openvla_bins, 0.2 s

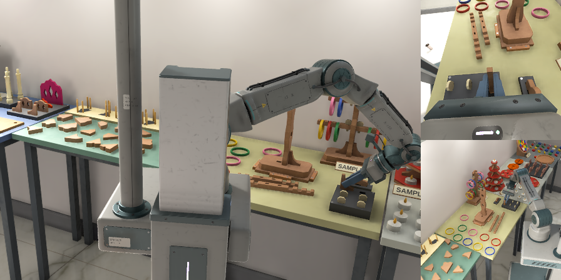R 437 136 1479, -69 51 51, 40 -31 86, 10. Base. Camera 692, 4 -93 -36

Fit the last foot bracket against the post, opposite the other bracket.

129 118 124 128 128 128 1 128 128 128
